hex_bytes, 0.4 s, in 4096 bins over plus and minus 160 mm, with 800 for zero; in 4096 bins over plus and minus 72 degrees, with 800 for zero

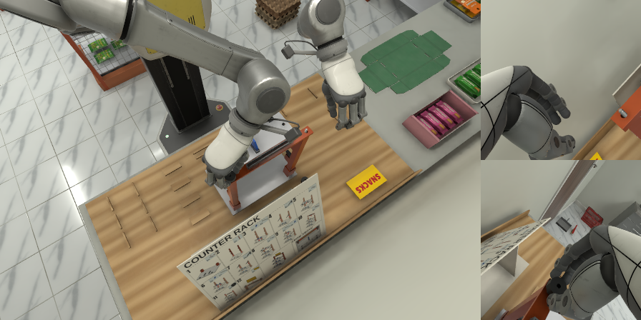R -36 568 197, 1 100 -1, -75 0 -67, 20, tips 16 32 134, 26 68 135, 7 69 135, -11 47 60. L 228 549 336, 23 95 -20, -32 27 91, 24, tips 15 -30 134, 25 -70 135, 7 -70 136, -12 -71 132. Base. Camera 1701, -2 92 38, 100 2 0

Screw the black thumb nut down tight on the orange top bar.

8017EF7FD800804A6CF34800800800800800800800800800800800800800800800800800800C4D800800800800800800800800800800800800800800800
